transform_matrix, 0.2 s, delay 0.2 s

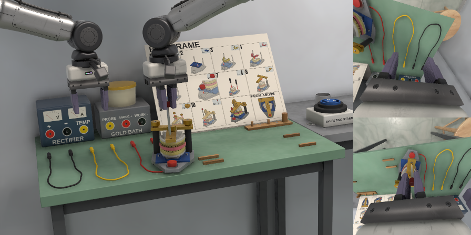R -92 24 1028, 1 -1 -100, -2 100 -1, 12. L -17 200 1028, 0 2 -100, 0 100 2, 60. Base. Camera -1326 369 1337, 93 -27 -26, -30 -95 -6
right matrix: -1.000 -0.022 0.005 -0.092 -0.022 1.000 -0.007 0.024 -0.005 -0.008 -1.000 1.028; gripper: 0.012
left matrix: -1.000 0.001 -0.002 -0.017 0.001 1.000 0.015 0.200 0.002 0.015 -1.000 1.028; gripper: 0.060
base: 0.000 0.000 0.000

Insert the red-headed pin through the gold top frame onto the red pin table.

right matrix: -1.000 -0.022 -0.001 -0.093 -0.022 1.000 -0.001 0.022 0.001 -0.001 -1.000 1.025; gripper: 0.008
left matrix: -1.000 0.001 -0.002 -0.017 0.001 1.000 0.015 0.200 0.002 0.015 -1.000 1.027
